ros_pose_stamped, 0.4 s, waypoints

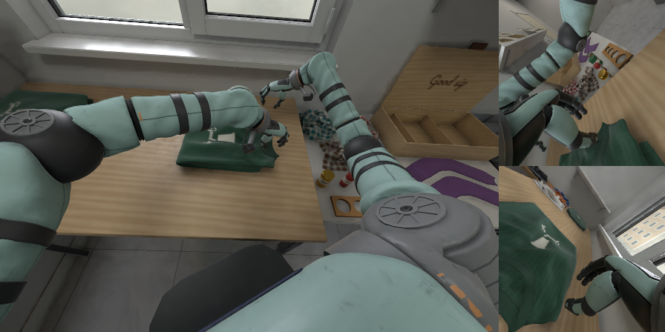R 596 -372 963, 18 12 -98, 62 76 21, 35, tips 13 15 104, 18 63 105, 3 63 105. L 407 -275 963, 15 -12 -98, 19 98 -9, 35, tips 13 -15 104, 18 -63 105, 4 -64 105. Base. Head -26 49. Camera 130 -37 1353, 49 -29 -82, -43 -90 6
right_pose: {position: {x: 0.5963, y: -0.3723, z: 0.9630}, orientation: {x: 0.338, y: 0.935, z: 0.086, w: 0.065}}
right_gripper: {position: 0.0354}
right_thumb: {thumb_x: 0.0130, thumb_y: 0.0153, thumb_z: 0.1042}
right_index: {index_x: 0.0179, index_y: 0.0634, index_z: 0.1052}
right_middle: {middle_x: 0.0033, middle_y: 0.0633, middle_z: 0.1053}
left_pose: {position: {x: 0.4071, y: -0.2754, z: 0.9633}, orientation: {x: 0.093, y: 0.991, z: -0.051, w: 0.082}}
left_gripper: {position: 0.0353}
left_thumb: {thumb_x: 0.0128, thumb_y: -0.0153, thumb_z: 0.1042}
left_index: {index_x: 0.0179, index_y: -0.0629, index_z: 0.1052}
left_middle: {middle_x: 0.0035, middle_y: -0.0636, middle_z: 0.1050}
base: {forward: 0.0000, left: 0.0000, turn_left: 0.000}
head: {pan: -0.450, tilt: 0.848}

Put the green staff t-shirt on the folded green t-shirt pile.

right_pose: {position: {x: 0.5961, y: -0.3723, z: 0.9645}, orientation: {x: 0.338, y: 0.935, z: 0.087, w: 0.065}}
right_gripper: {position: 0.0356}
right_thumb: {thumb_x: 0.0129, thumb_y: 0.0150, thumb_z: 0.1042}
right_index: {index_x: 0.0179, index_y: 0.0635, index_z: 0.1052}
right_middle: {middle_x: 0.0033, middle_y: 0.0637, middle_z: 0.1049}
left_pose: {position: {x: 0.4072, y: -0.2754, z: 0.9639}, orientation: {x: 0.093, y: 0.991, z: -0.051, w: 0.082}}
left_gripper: {position: 0.0351}
left_thumb: {thumb_x: 0.0129, thumb_y: -0.0149, thumb_z: 0.1045}
left_index: {index_x: 0.0179, index_y: -0.0634, index_z: 0.1054}
left_middle: {middle_x: 0.0035, middle_y: -0.0642, middle_z: 0.1049}
base: {forward: -0.0001, left: -0.0002, turn_left: 0.000}
